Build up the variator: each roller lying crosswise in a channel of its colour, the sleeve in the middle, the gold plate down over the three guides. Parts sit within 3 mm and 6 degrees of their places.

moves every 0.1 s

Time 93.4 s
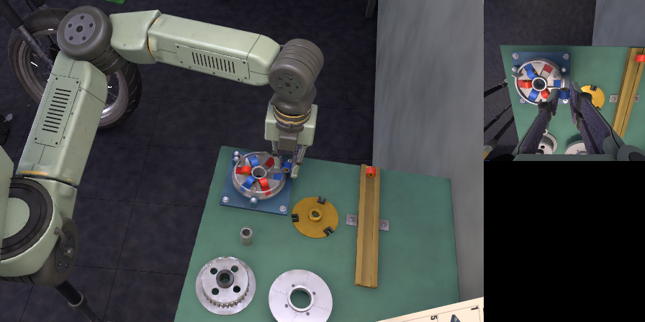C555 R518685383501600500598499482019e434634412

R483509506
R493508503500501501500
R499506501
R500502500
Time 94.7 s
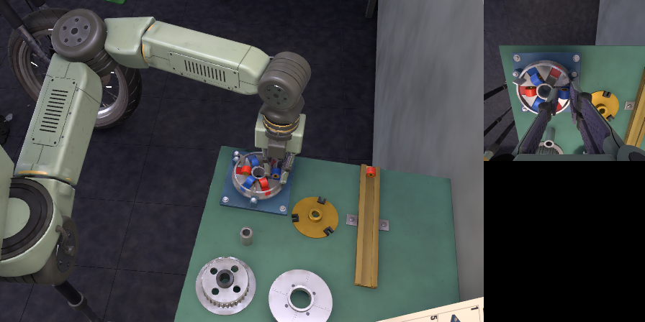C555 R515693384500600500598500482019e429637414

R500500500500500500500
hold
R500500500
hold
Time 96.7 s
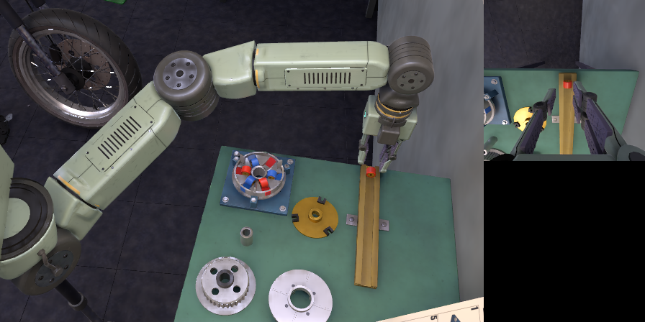C555 R564691389499600499598501482030e475643392

R504514501
hold
R500502500
hold
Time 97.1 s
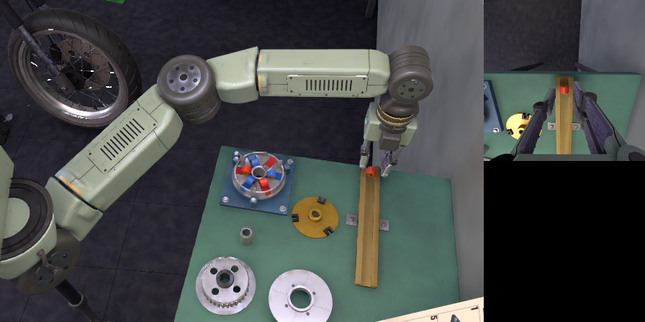C555 R565695389500600500598500482030e476645392

hold
R499507500
R499512500
R500514500
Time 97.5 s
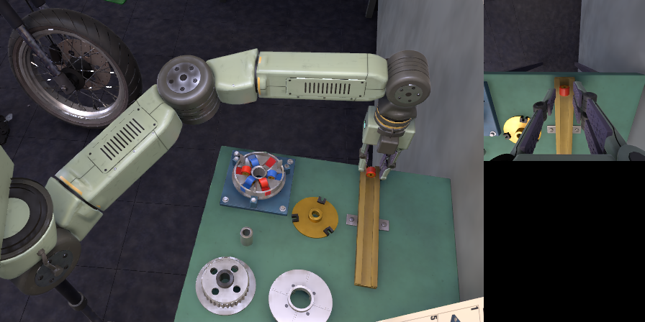C555 R565698389500600500598500482030e475646393

R500510500500500500485
R500507500
R500503500
hold
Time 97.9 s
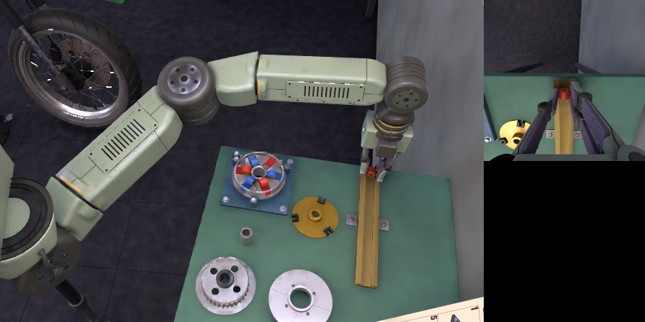C555 R565700389500600500598500482019e475647394

hold
hold
R500500500500500500495
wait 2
R500494500
R500487500500499499500
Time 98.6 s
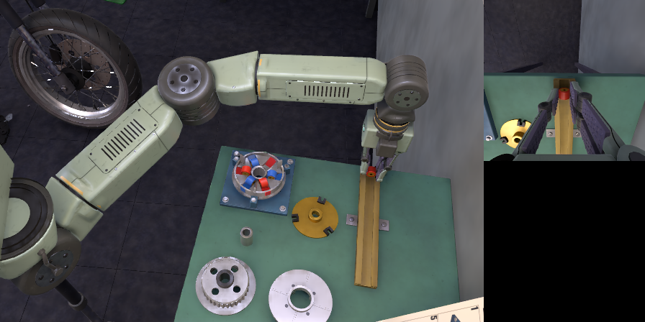C555 R565699389500600500598500482019e475647394

R498478500500495499500
R495473500500491500500
R487471501500487501500
R478472501500484500500
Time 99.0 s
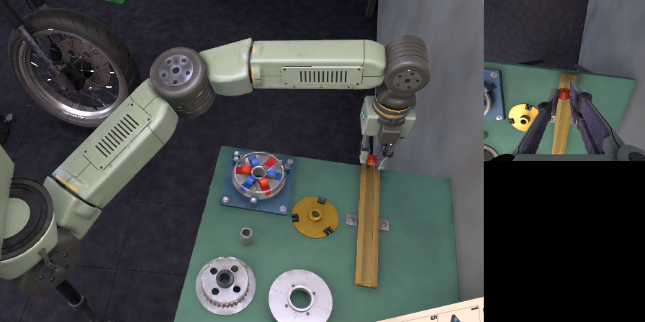C555 R562688389500600500600500496019e473642393

R470481502500482500500
R466491503499481500500e468492521
R465498502499481501500
R465501502499480501500
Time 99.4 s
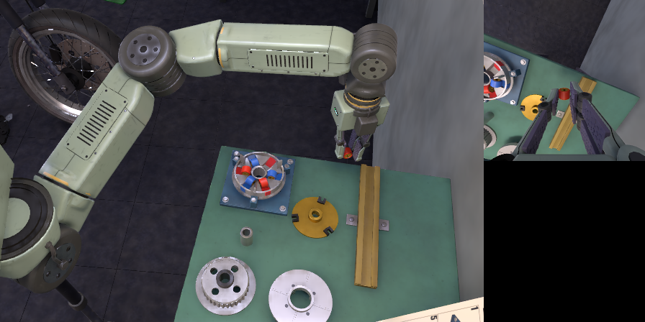C555 R548684390501600500597499523019e460637401

R466500502499480501500
R466500502499481501500
R466501502500482501500e470500514
R465501502500481500500e468505516
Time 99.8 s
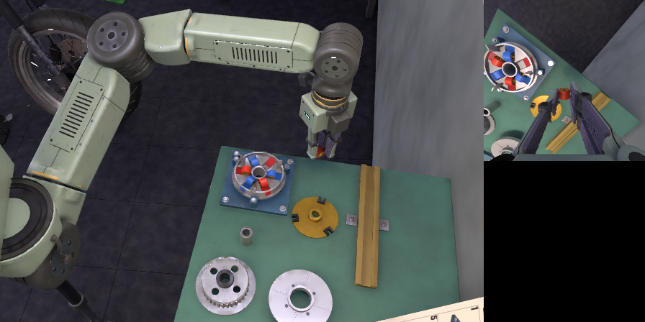C555 R534684391501600501588499548019e447634407

R464501503499480500500e467502513
R463500503499481501500e465496509
R464501502500483501500
R466502502500486501500
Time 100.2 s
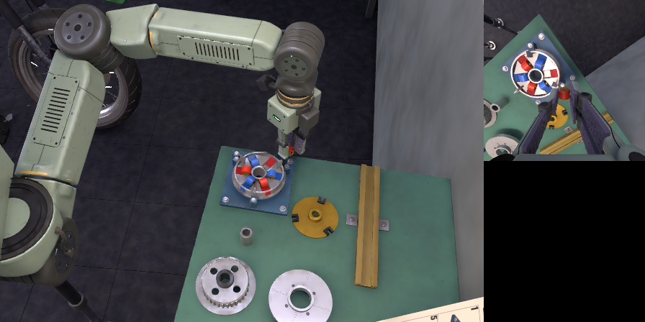C555 R519685392501600501572499569019e433633411

R472505502499489501500
R480506502499492501500
R489507501500495500500
R495507500
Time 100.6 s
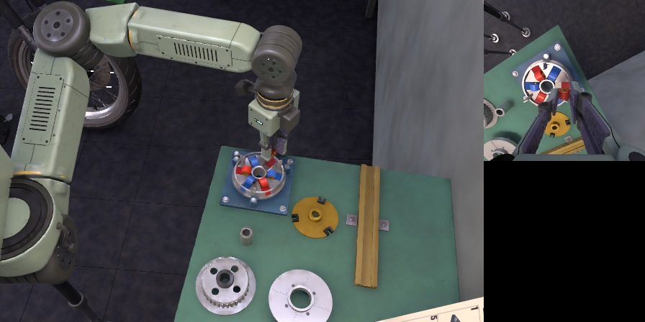C555 R512687393501600500565500576019e424632413

hold
R500502500
hold
hold
R500504500
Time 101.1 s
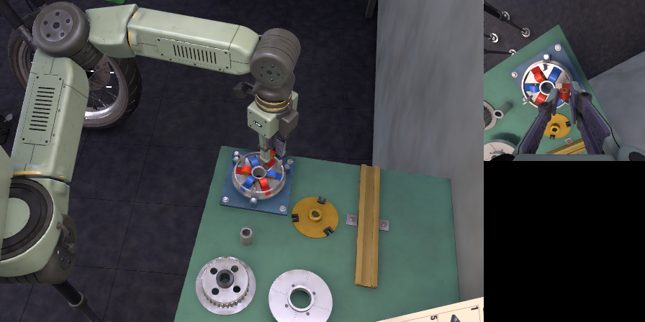C555 R512688393500600500565500576019e423633413

R500508500
R500510501
R500510500
R500508500
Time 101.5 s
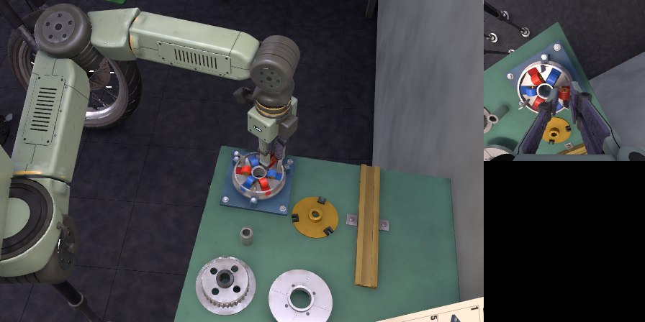C555 R512692393500600500565500576019e423634413

R500505500500500500510
R500502500500500500504
hold
hold
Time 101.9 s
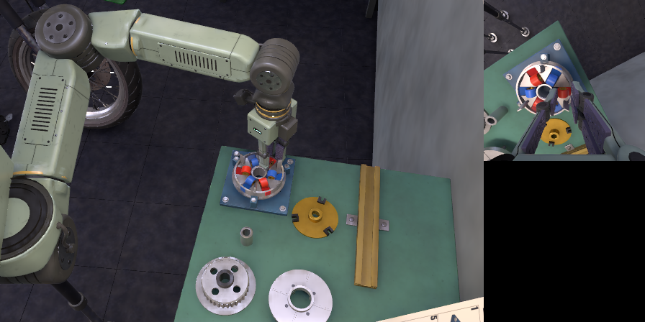C555 R512693393500600500565500576023e423635414

hold
hold
R500494500
R500488500
R499483499500501500500
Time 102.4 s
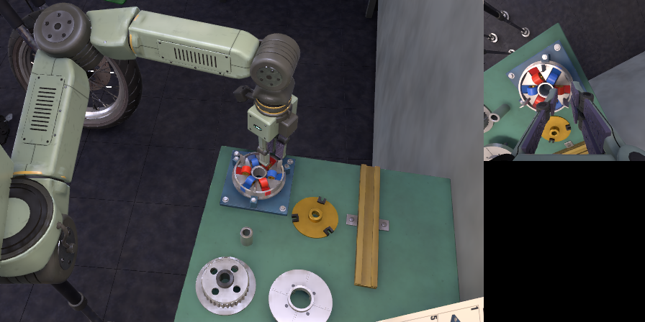C555 R512690393500600500565500576023e423634413

R499484495500503500512
R496487487500506500500
R494492477500510500500
R491496470500514501500
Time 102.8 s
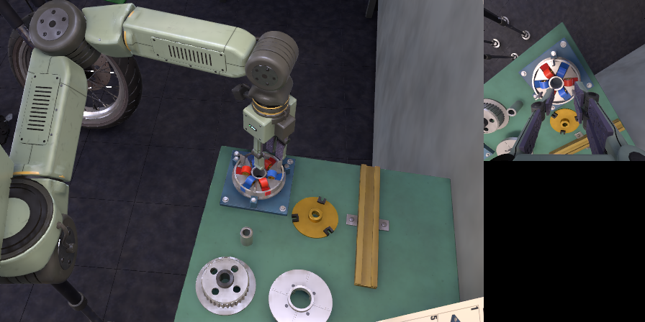C555 R510685386501600500573499569035e423631412

R491498467500517501500e503503501
R491499467500518500500
R491500468499518500500
R491501469499519500500
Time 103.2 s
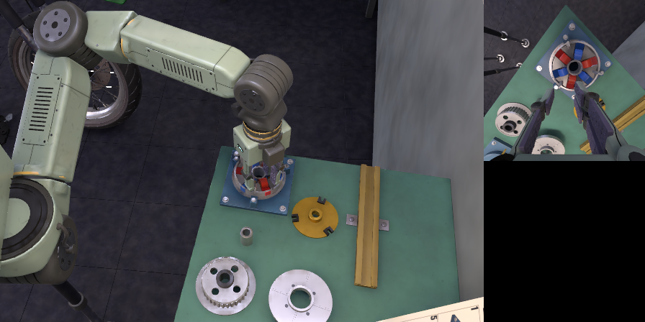C555 R506685373500600500588500548035e424632412

R491501469500519500500
R491501469500518500500
R491500467500518501500
R491502469499516501500
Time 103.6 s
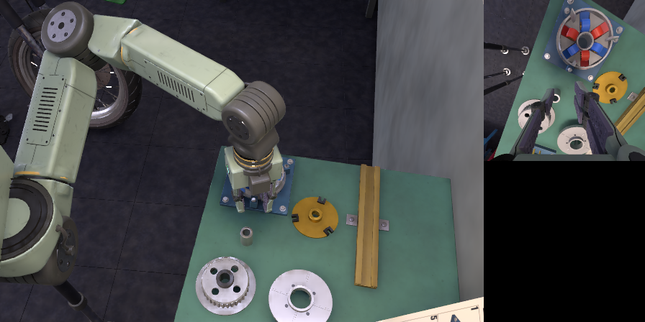C555 R502685360500600501597500523035e428632412

R492505472499514500500
R494508478499510500500
R496511485500507500500
R498511493500504500500e506507502
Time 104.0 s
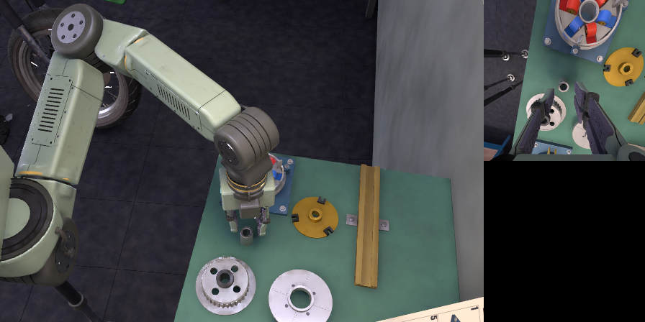C555 R500689352500600500599500510035e432633411

R499509498
R500506500
hold
R500500500
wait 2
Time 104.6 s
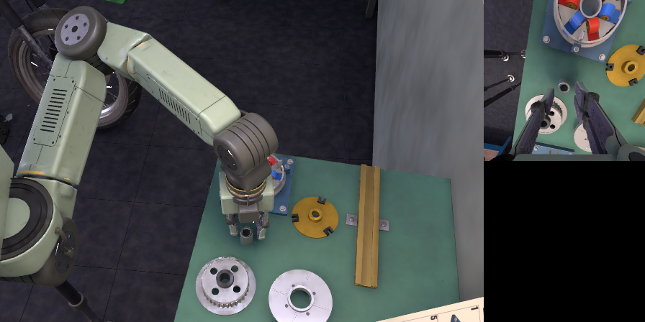C555 R500691352500600500600500509035e432635412

hold
R500506501
R499512502
R499513502
R499510502500500500482
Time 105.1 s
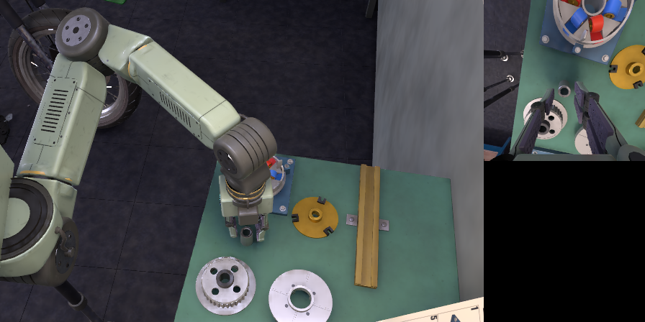C555 R499694352500600500600500510035e432636413

R500505500
R500503500
hold
hold
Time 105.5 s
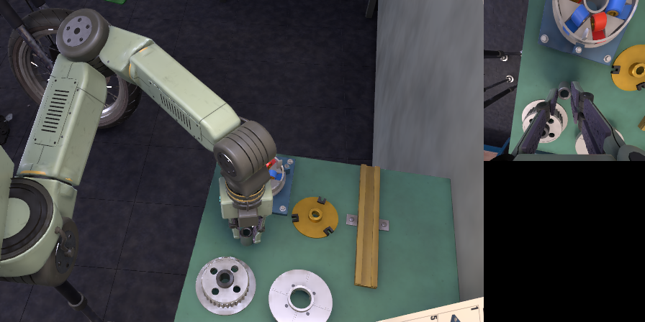C555 R499696352500600500600500509023e432637413

hold
hold
R500500500500500500494
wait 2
R500494500
R500486501
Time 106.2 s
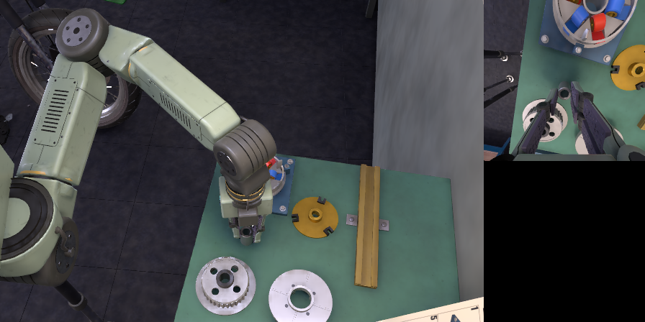C555 R499695352500600500600500509022e432636413

R500473503
R501463507
R503463516
R506470527e492498500
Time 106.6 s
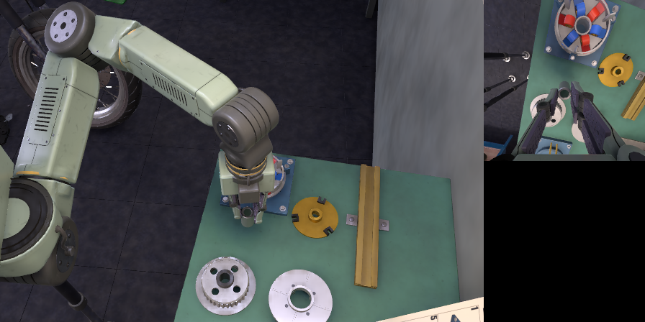C555 R500681357501600500600499509022e429632412

R508483539e490507505
R509494548
R509500552
R509503550
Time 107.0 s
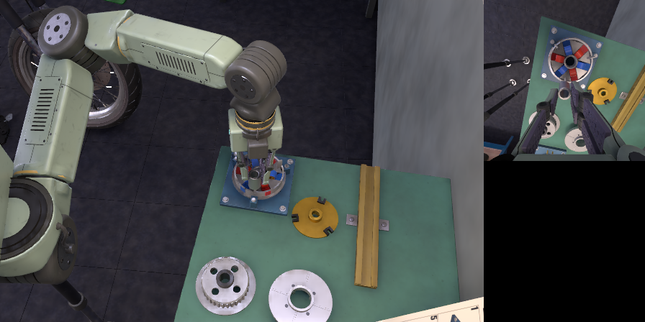C555 R504678376500600499600500509022e424636414

R508506540
R506510528
R503511515501500500500
R501510505
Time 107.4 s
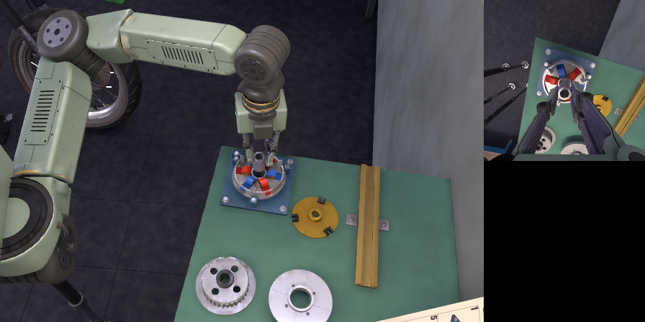C555 R506682386500600500600500510022e422639416

R500506500
hold
hold
hold
R500503500
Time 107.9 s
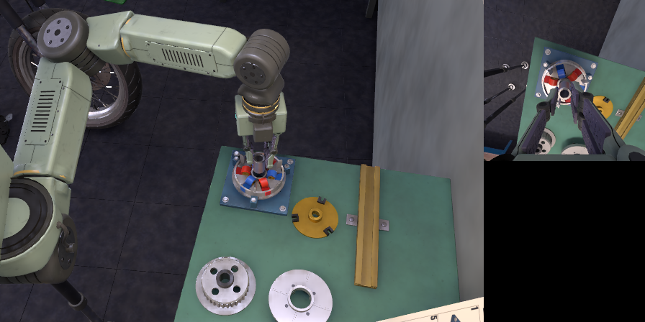C555 R506683386500600500600500510022e422640416

R500507499
R500512499
R500513500
R500513500
